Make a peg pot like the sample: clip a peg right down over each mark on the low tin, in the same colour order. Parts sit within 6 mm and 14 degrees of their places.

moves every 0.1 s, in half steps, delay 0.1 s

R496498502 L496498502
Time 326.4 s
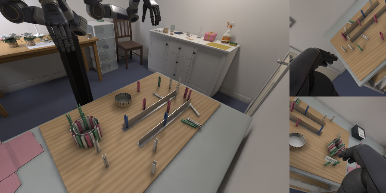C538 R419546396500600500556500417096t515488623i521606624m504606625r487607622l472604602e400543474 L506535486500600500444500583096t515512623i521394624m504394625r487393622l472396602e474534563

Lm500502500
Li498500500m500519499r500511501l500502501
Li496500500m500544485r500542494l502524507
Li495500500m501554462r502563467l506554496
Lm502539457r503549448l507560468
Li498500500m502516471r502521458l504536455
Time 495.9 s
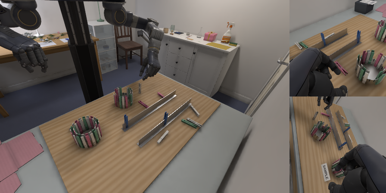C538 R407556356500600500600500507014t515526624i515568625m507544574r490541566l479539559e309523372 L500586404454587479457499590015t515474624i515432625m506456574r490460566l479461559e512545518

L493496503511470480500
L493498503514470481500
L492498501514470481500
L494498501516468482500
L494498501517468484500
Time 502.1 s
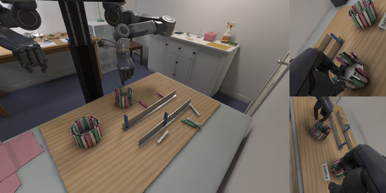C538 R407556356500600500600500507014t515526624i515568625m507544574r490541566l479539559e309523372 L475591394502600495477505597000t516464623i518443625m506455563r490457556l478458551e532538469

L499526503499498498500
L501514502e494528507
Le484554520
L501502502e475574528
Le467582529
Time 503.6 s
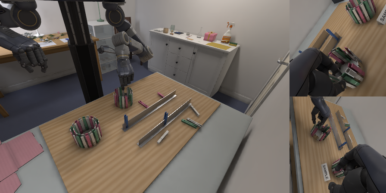C538 R407556356500600500600500507014t515526624i515568625m507544574r490541566l479539559e309523372 L475597394502600495476506597000t517464623i518443625m506455563r490457556l478458551e497589482

Le419542499
Le418538496
Lt503487496i501514495e418532491
L502504504t501494498i500506498e443520494
Lt500501500i501500500e478506500
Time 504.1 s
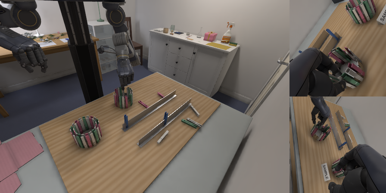C538 R407556356500600500600500507014t515526624i515568625m507544574r490541566l479539559e309523372 L475597394502600495476506597000t517464623i517443625m506455563r490457556l478458551e480597481

L501506502t500502500i501498500
Lt500503500i500498500
Lt500503500i499497500
Lt500506500i499493500m500501504r500501502l500501501
L499486503t499505501i498493500r500502506l501502505
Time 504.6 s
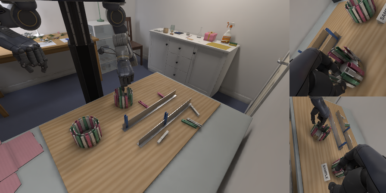C538 R407556356500600500600500507014t515526624i515568625m507544574r490541566l479539559e309523372 L475598394503600495476506597005t516468623i517440625m506455563r490457556l478458551e477598481

L502470504t499504501m500502508r500501505l500501504
L506464504502502499500m500501507r500501503l500501503
L513462505501508497500r500502504l501502503
L524468505499516494500
L534484507500524489500m500500502l501501502
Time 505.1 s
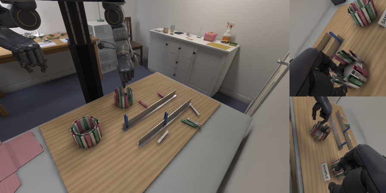C538 R407556355500600500600500507014t515526624i515568625m507544574r490541566l479539559e309523372 L476591394503600496478505597014t515473625i515433625m506457572r490460562l478461556e481598474

L541500511501528487500r500500502l500500501
L546508511501532487500
L546512511501532487500r500499501l500499501
L546512511500532485500r500499501
L546512511498534486500l500499501
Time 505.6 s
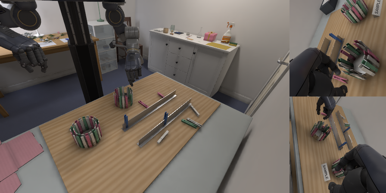C538 R407556356500600500600500507014t515526624i515568625m507544574r490541566l479539559e309523372 L489591396515599493509505599014t515473625i515433625m506457574r490460566l479461559e486595481

L546512511496534486500
L547512513496532484500e509488531
L547512513496532484500
L547512513495532487500
L549514512495534487500
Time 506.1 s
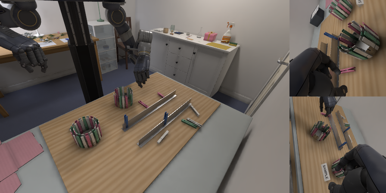C538 R407556356500600500600500507014t515526624i515568625m507544574r490541566l479539559e309523372 L501594398524596485537505593014t515473625i515433625m506457574r490460566l478461559e488593487

L549514512492534486500
L547512513492532486500
L547512513493532488500
L549512512491534489500e515490505
L546512511489532489500e516490502
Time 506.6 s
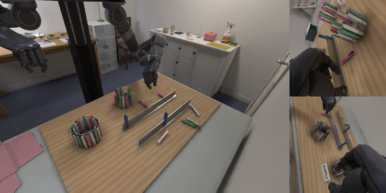C538 R407556356500600500600500507014t515526624i515568625m507544574r490541566l479539559e309523372 L515598400528591470565505576014t515473625i515433625m506457574r490460566l478461559e492589493

L541512511490530491500
L533508510492524492500
L523504508493516494500
L513502505497508497500
hold
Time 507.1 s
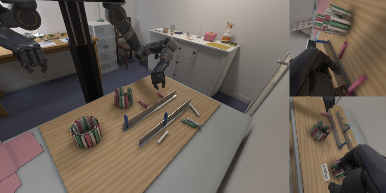C538 R407556356500600500600500507014t515526624i515568625m507544574r490541566l479539559e309523372 L526600402526586455582505557014t515473625i515433625m506457574r490460566l478461559e496586494

hold
L498528501t500498500i500501500
L499556503t500497499i500502499
L499554503t500493498i500506498m500499498r500500498l500500498
L499540503t500499500i499500500m500499500r499500500l501500500
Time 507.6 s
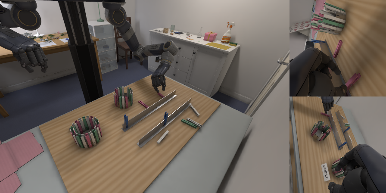C538 R407556356500600500600500507014t515526624i515568625m507544574r490541566l479539559e309523372 L526606402525586456582505557012t515472624i516434625m506457574r490460566l478461559e493589493

L499526503t500497500i500502500m500500499r500500499l501500500
L501514502t500496499i501504499m500500497r500500497l500500498
Lt501494499i501506499l500500497
L498504501m500500497r500500497
Li500502500m500500497r500500497l501499498
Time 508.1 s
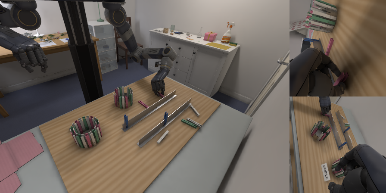C538 R407556356500600500600500507014t515526624i515568625m507544574r490541566l479539559e309523372 L526613403526586456582505557004t514466623i516440624m507456570r490460563l479461557e489590492

L497502499500502500500t502497500m500500497l501499498
Lt502496499i500502500m500500497r500500497l500499498
Lt502496499i500502500m500500497l500500498
Lt502496499i500503499r500499498l500499498
L498500501m500499498
